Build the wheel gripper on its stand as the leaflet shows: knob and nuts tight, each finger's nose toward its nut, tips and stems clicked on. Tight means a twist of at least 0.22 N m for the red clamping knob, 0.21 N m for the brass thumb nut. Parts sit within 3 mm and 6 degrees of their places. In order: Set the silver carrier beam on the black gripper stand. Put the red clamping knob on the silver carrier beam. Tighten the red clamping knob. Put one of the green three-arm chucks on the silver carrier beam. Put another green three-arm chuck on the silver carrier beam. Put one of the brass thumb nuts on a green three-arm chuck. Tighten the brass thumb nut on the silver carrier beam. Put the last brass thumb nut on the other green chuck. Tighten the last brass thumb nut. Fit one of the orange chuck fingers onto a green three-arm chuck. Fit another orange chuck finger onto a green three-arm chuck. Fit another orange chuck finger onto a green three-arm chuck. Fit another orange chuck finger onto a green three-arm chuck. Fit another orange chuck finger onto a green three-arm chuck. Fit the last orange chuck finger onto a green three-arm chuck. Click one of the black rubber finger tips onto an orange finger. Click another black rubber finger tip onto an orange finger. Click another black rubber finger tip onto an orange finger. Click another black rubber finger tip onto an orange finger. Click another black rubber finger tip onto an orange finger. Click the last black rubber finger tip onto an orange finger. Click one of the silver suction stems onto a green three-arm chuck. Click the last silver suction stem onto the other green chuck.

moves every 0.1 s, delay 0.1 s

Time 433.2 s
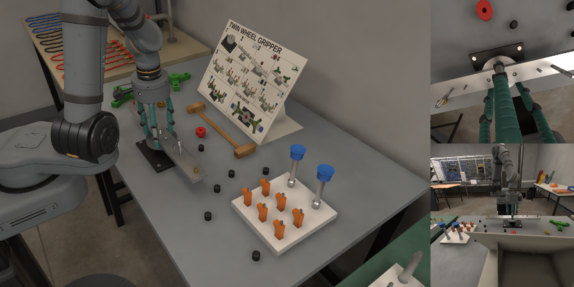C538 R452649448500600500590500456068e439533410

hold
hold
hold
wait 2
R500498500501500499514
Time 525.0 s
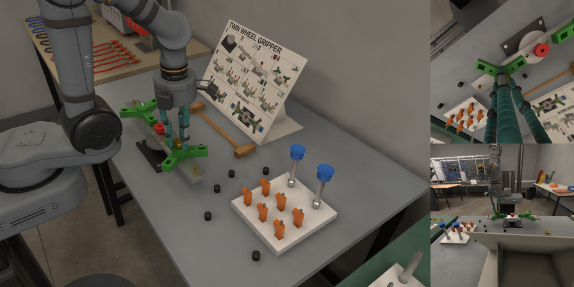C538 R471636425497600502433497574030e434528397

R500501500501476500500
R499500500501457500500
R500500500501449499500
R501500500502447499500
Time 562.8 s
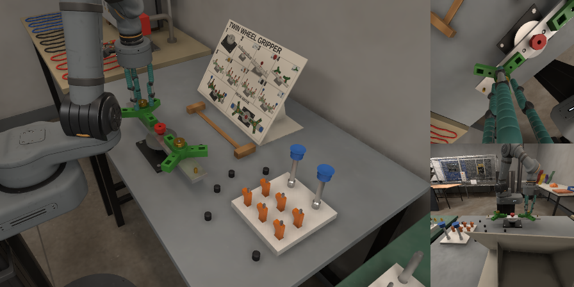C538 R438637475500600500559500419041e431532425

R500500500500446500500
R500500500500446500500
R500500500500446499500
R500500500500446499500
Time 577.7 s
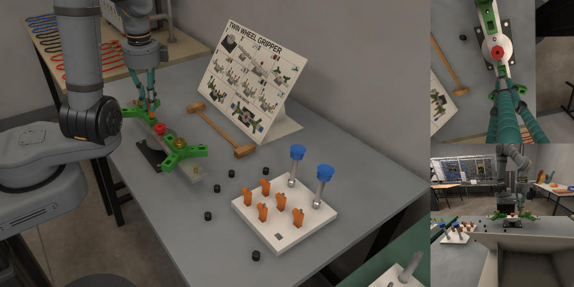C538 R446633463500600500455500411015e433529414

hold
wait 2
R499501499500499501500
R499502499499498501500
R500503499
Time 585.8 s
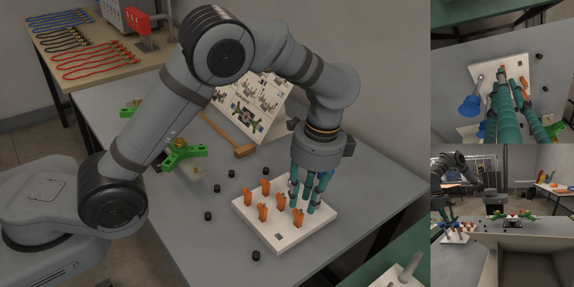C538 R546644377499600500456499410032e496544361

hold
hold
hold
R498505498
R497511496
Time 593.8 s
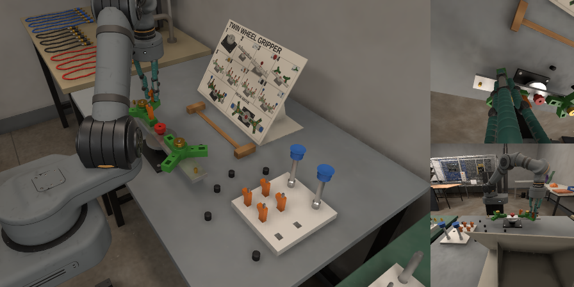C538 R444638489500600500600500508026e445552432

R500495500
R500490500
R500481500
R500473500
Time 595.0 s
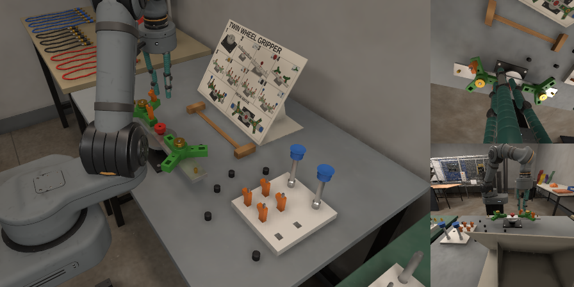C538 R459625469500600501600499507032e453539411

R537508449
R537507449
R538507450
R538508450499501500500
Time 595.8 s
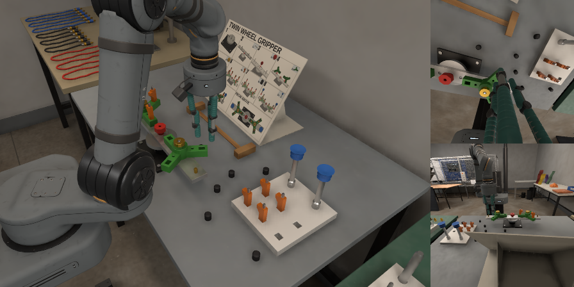C538 R492632424500600501600500506032e466532377

R538508449
R537509449499501500500
R537510450
R537511451
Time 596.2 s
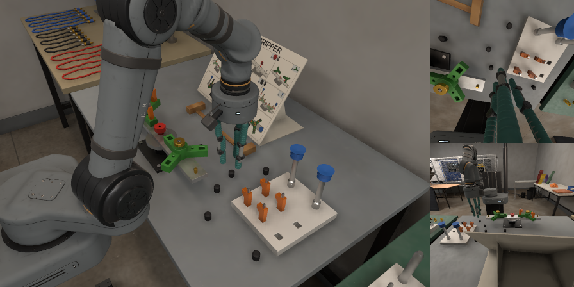C538 R508635402499600501600501506032e472532365

R533512457499500499500
R526513465e516508484
R517513477
R508512488
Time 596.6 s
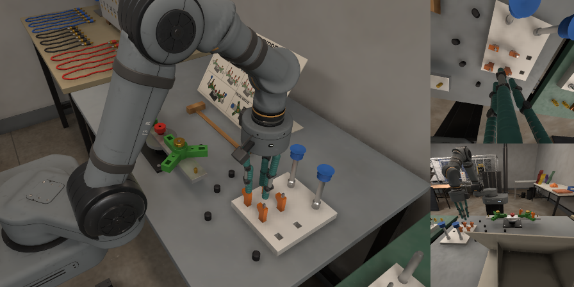C538 R522641383499600501600501506032e480535357

R503508497
hold
hold
hold
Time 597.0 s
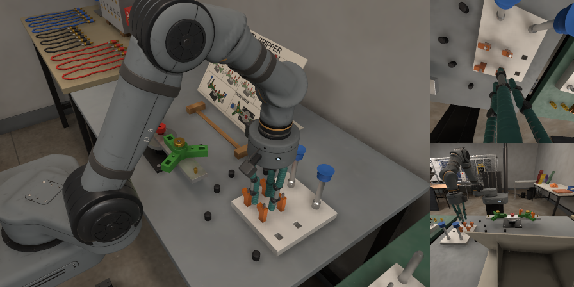C538 R524644380500600500600500506032e482537356

R500500500
hold
hold
R500505500
R500512500
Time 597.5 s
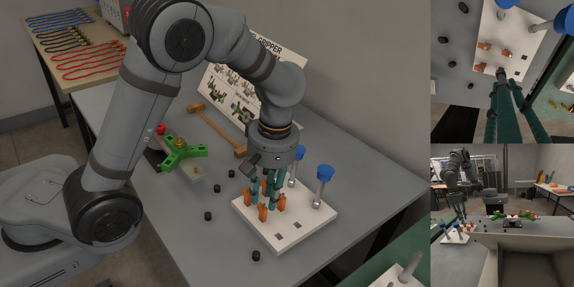C538 R524644380500600500600500506032e482537356

R500521500
R500526499
R500522499
R500514500500500499475
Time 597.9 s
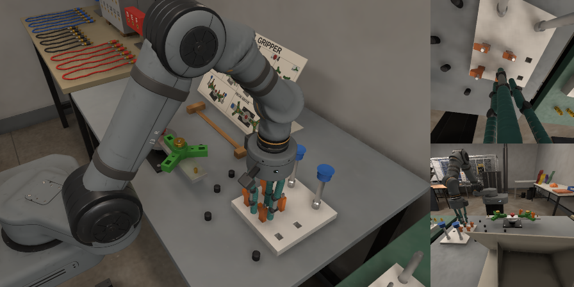C538 R524654380499600500600501506032e486540358

R500506500
hold
R500500500
hold
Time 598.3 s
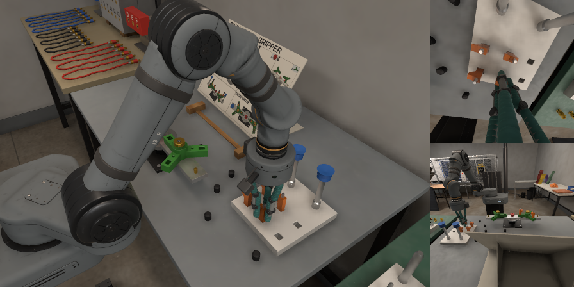C538 R524656380500600500600500506016e487541359

hold
hold
hold
R500499500
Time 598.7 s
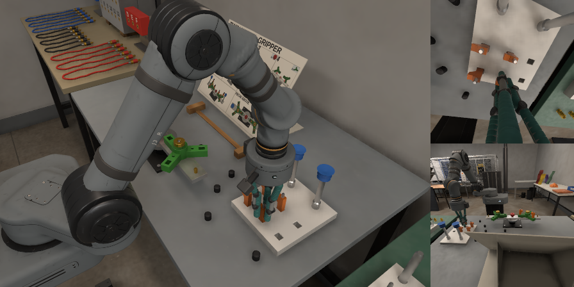C538 R524656380500600500600500506015e487541359

R500495500
R500488500
R499479501500501500500
R497471503500502500500
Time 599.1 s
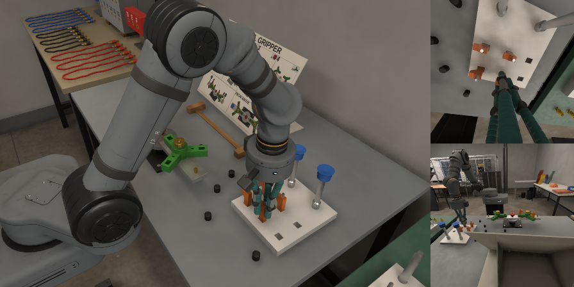C538 R524653380500600500600500505015e486540358

R489463510500508501500
R480459519499514501500
R470462528499519500500
R463469535500523501500
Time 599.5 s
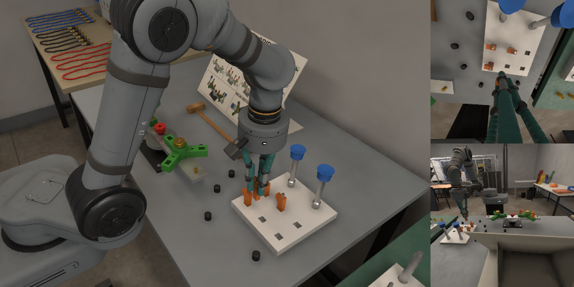C538 R518636386501600500600499490015e477534357

R458476539500525501500
R456482541500526501500
R456486541500526501500
R455489542501526501500
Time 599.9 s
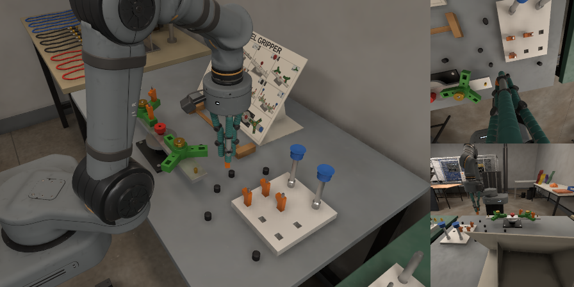C538 R500626403501600500589499454015e465529361

R455490542501525501500
R455490542501525501500
R455490542501526501500
R455491541500526501500e492501524
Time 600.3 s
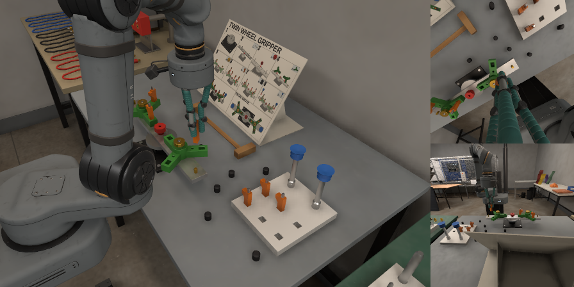C538 R481622421501600500565499424015e458528369

R455491541500525501500
R456491541501525501500
R456491542502526501500
R455491542501526501500
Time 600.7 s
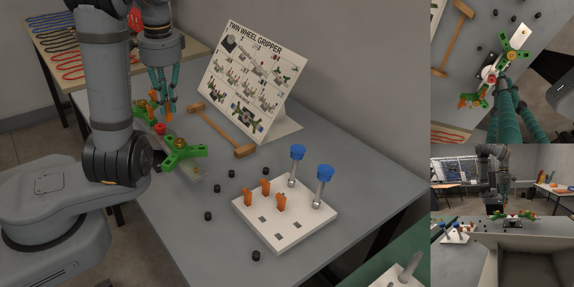C538 R461617439501600499531499405015e453529381

R455491541501525501500
R456494541501525500500
R456499541501526500500
R456505541501525500500
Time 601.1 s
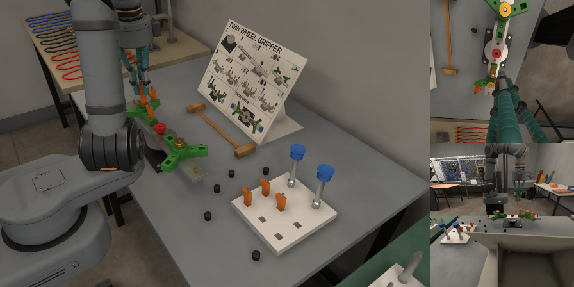C538 R442614457500600499492499400015e446531398

R460515539501524500500
R465525533501522500500
R476532523501515501500
R488533512502508501500
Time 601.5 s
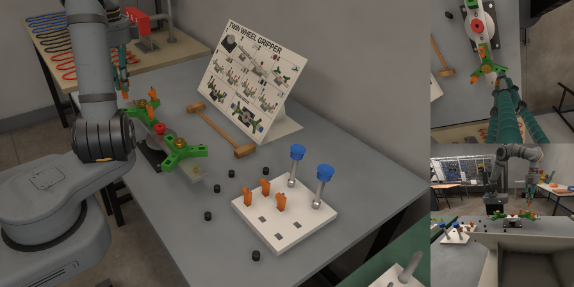C538 R425622473501600498459499409015e435536416

R496525504502504501500
R500515501
R501508500
hold
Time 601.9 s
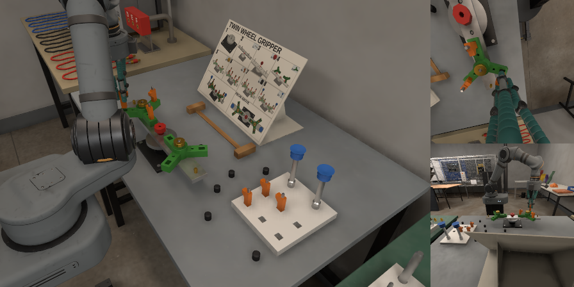C538 R423632475500600500454500411015e433539421

hold
R501499499
hold
hold
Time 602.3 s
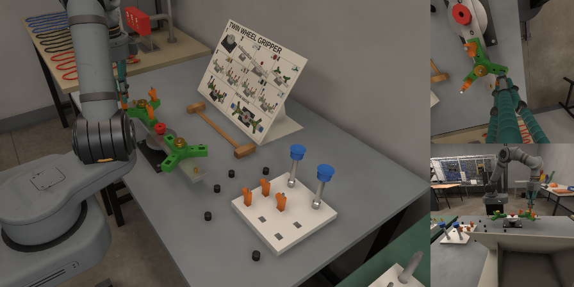C538 R423632475500600500454500411015e434539420

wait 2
R499500498
R499501498
R500503499
R500505499
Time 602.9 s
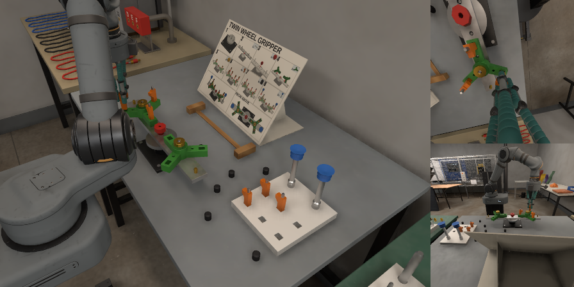C538 R423633475500600500454500411015e434539420

R500505500
R500505500
R500505500
R501505500
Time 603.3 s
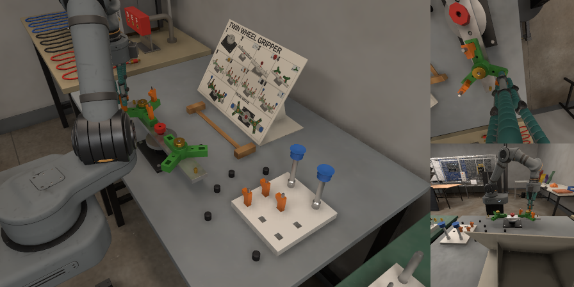C538 R423635475500600500454500411015e434539420

R501505500
R501505500
R501505499
R501505499
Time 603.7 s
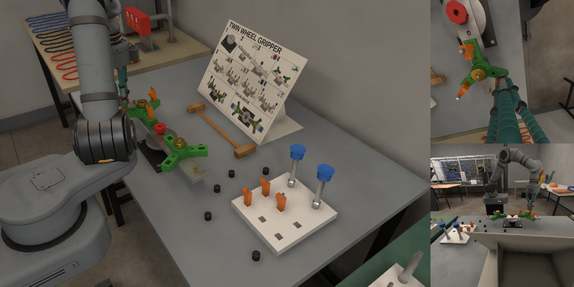C538 R423637475500600500455500411015e434540421

R501504500
R501503500
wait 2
R500500500500500500500
hold
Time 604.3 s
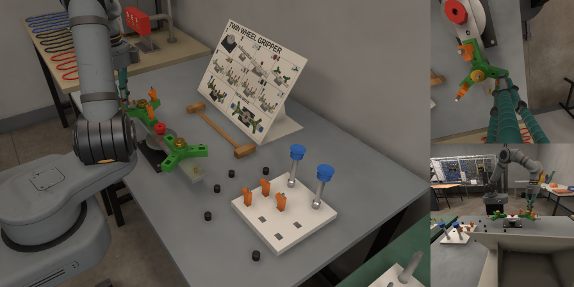C538 R423638475500600500455500411015e434540422

hold
hold
R500500500500500500514
R500500500500500500511
hold
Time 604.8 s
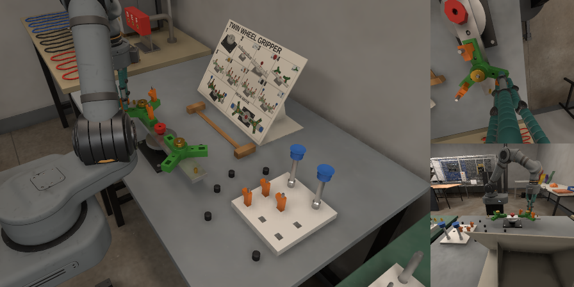C538 R423638475499600500455500411018e434540421

hold
R500499500
R500495500
R500487500500500499500
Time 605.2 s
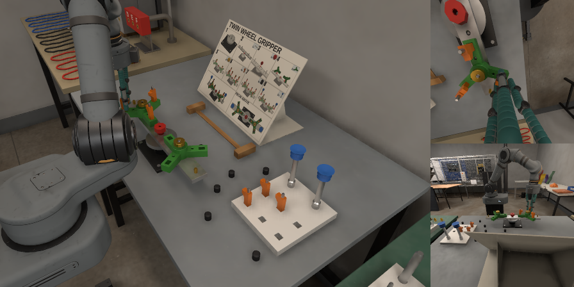C538 R423637475500600500455500411026e434540421

R500476499
R503468498
R510468493
R519473486
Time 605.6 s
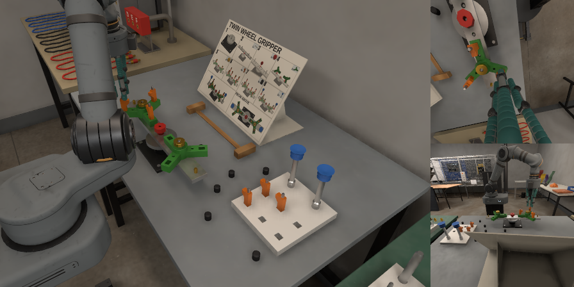C538 R424626474500600501455501411026e434538418

R533482476
R543491468499500500506
R547498464
R548503464
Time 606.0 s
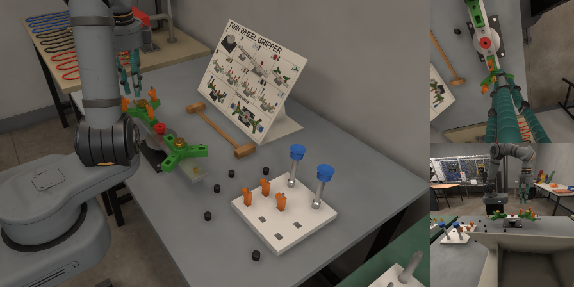C538 R439620463500600501455501411027e441533407

R548507464
R548508464
R548509464
R549509464
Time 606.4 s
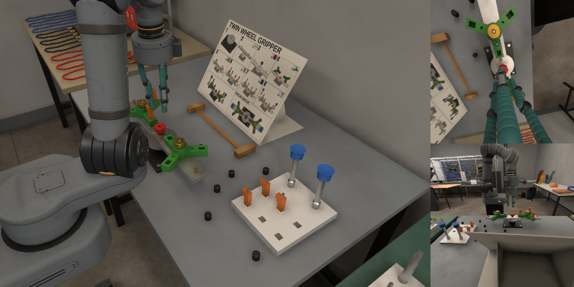C538 R460623447500600500455500411032e451530392

R548509464
R548509464
R548509464
R548509464
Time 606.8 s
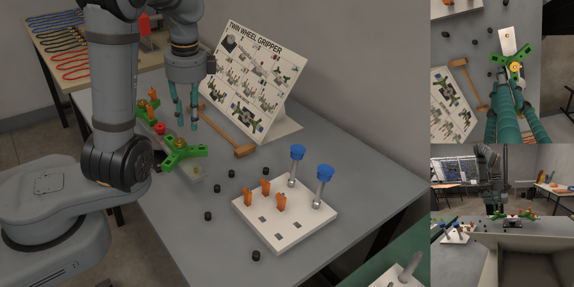C538 R481627431499600500455500411032e458530382

R548510464
R548510464
R548509464
R549509464
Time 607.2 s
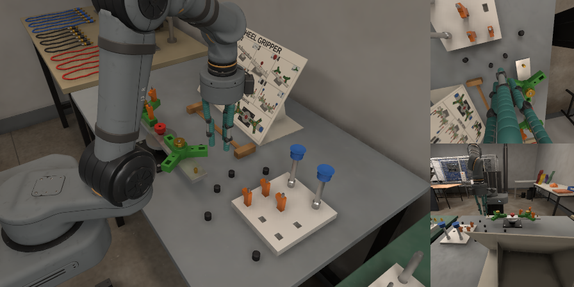C538 R502631415499600500455500411032e467531375

R548510464
R547511465
R547512466499500498500
R543513468e527513487
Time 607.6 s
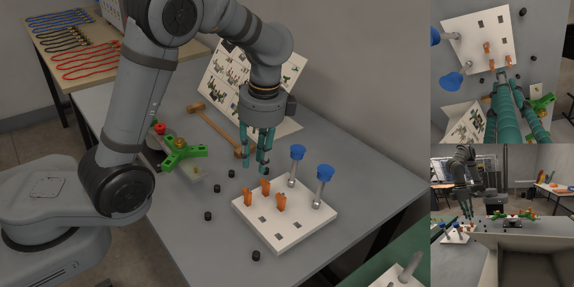C538 R523636399499600500455500411032e478534370

R535514474
R525514481
R514512490
R506509497
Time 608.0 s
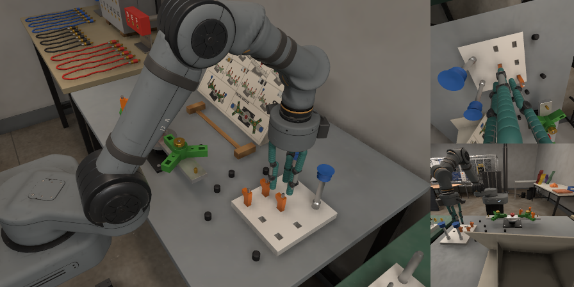C538 R537642389500600500455500411032e489540366

hold
R500501500
hold
hold
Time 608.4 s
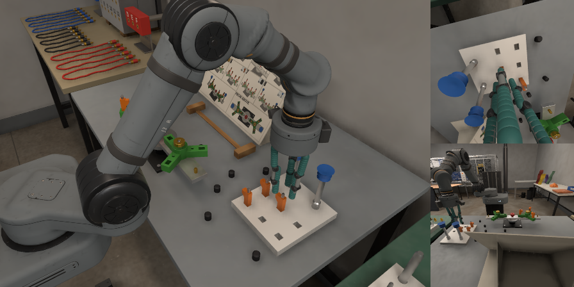C538 R537644388500600500455500411032e491541366

hold
R499506501
R499513501
R499523501
R500528501501499501500
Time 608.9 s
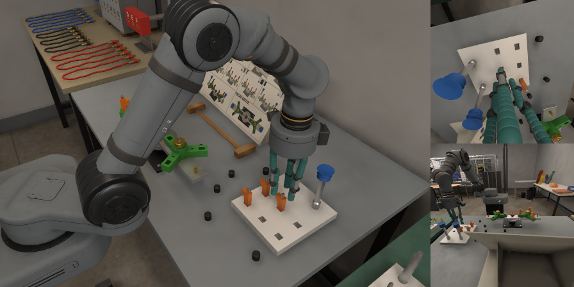C538 R537646388500600500455500411032e492541366

R500523501
R500514500500500500475
R499506500
hold
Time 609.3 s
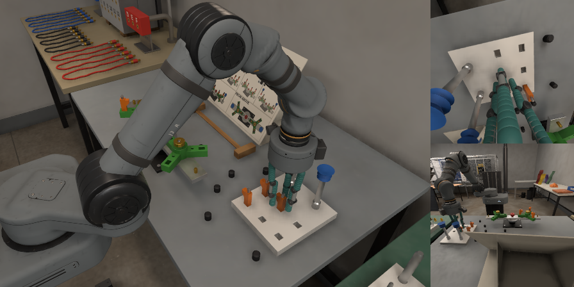C538 R537656389499600500455500411032e496545368

R500500500
hold
hold
hold
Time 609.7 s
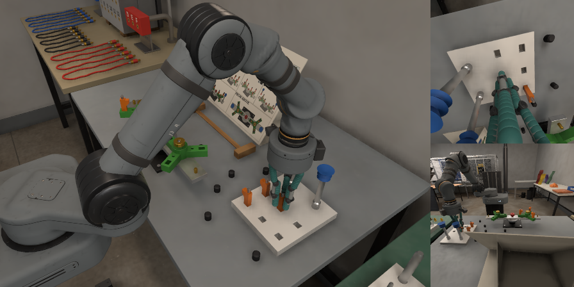C538 R537656389500600500455500411016e496545368

hold
R500499500
R500495500
R500489500
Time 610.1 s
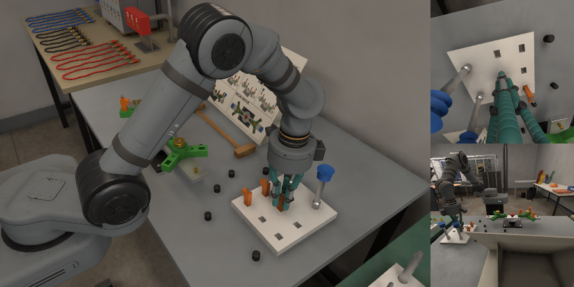C538 R537656389500600500455500411015e496545368

R500481501500499500500
R498473502500497500500
R491464506500490500500
R482459512500482500500
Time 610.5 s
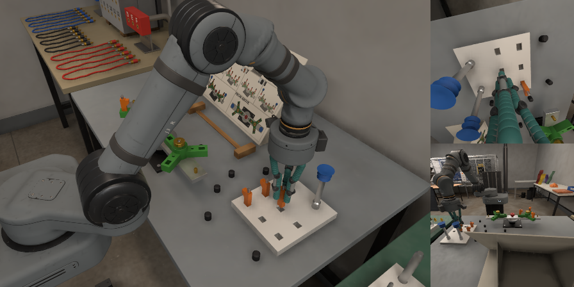C538 R537648389500600500457500410015e492542367

R471463521500477500500
R462470528499475501500
R456479532499474501500
R453487534499474501500
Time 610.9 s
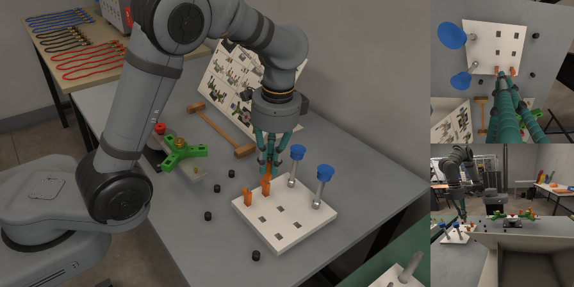C538 R525632397501600501488501401015e480535367

R452492534500473501500
R451495535500473501500
R452498534500475501500
R455500532500476501500
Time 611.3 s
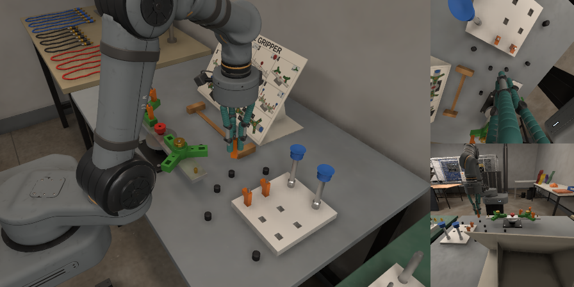C538 R505628412501600500527500404015e468531371

R462503528500481501500
R471507521500487501500
R483509513500493501500
R493509505
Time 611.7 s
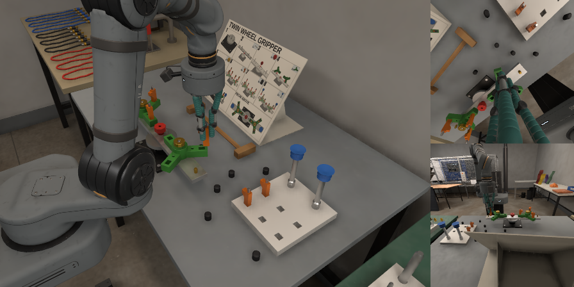C538 R488629424501600500554500416015e463530377

R498505501
hold
R500500500
hold
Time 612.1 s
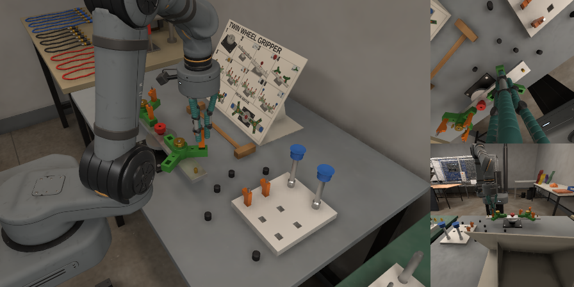C538 R486632425500600500555500417015e463531378

hold
hold
R500500501500499501500
R501501503499498502500
R501502503
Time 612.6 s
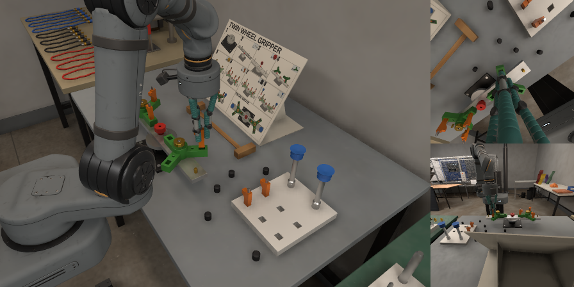C538 R486632426499600500556500417015e463531379

R500504501499499501500
R500504500
R500504500
R500505500
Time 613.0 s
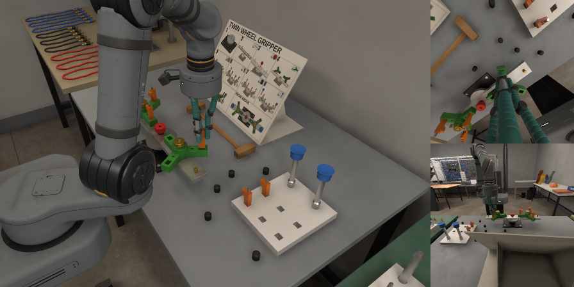C538 R486633426498600499557500418015e464532381

R500505500
R500505500
R500505500
R500505500
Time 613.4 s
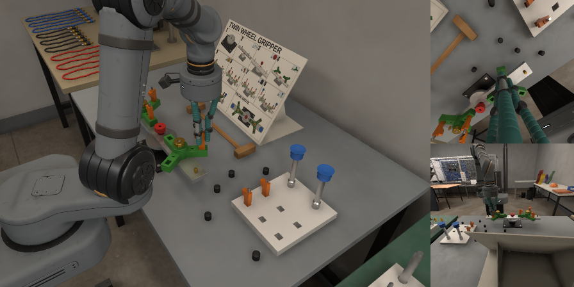C538 R486635426498600499557500418015e465532382

R500505500
R500504500
R500504500
R500505500
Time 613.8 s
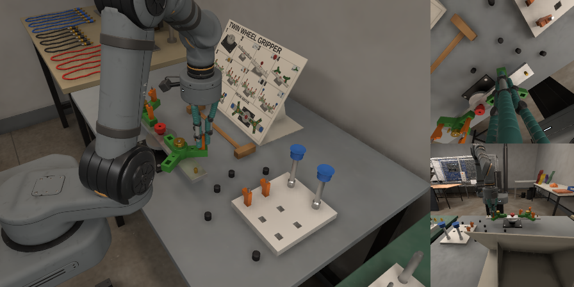C538 R486637426498600499557500418015e465532382

R500505500
R500500500
hold
hold
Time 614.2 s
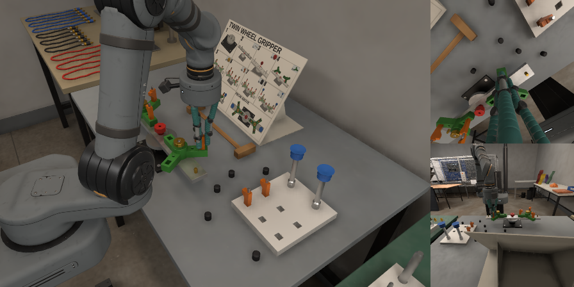C538 R486638426498600499557500418015e465532383

hold
hold
hold
R500500500500500500514
R500500500500500500511
